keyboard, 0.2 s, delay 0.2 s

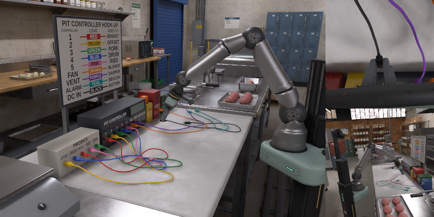R 9 427 1399, -41 90 11, -28 0 -96, 12. Camera 478, 0 26 97, 100 -1 0

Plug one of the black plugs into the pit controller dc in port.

> a22 w4 e1 x12
